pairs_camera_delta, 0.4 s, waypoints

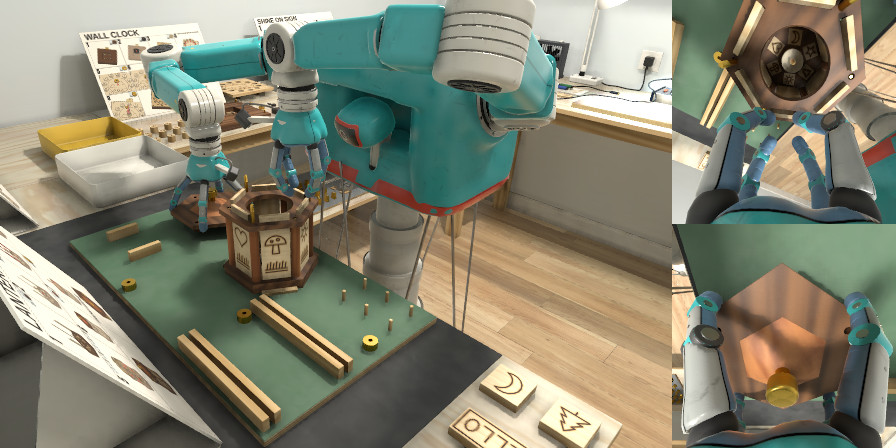R -255 -30 1058, -2 88 47, -100 -2 -1, 126, tips 0 -81 118, 80 0 118, 0 80 119, -82 0 118. L -55 -62 824, 1 90 44, -58 -35 73, 30, tips 0 22 123, 22 0 123, 0 -22 123, -22 0 123. Base. Camera 524, 2 -88 -48

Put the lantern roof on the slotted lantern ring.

R: position x=+8 y=-88 z=-58 rotation rx=+0.1 ry=-0.1 rz=+0.1 thumb thumb_x=+0 thumb_y=+12 thumb_z=+5 index index_x=-18 index_y=+0 index_z=+7 middle middle_x=+0 middle_y=-19 middle_z=+7 ring ring_x=+18 ring_y=+0 ring_z=+7 | L: position x=+33 y=+50 z=-39 rotation rx=+0.3 ry=-39.9 rz=-19.2 grip=+1 thumb thumb_x=+0 thumb_y=+0 thumb_z=+0 index index_x=+0 index_y=+0 index_z=+0 middle middle_x=+0 middle_y=+0 middle_z=-1 ring ring_x=+1 ring_y=+0 ring_z=-1 | base forward=+0 left=+0 turn_left=+0.0
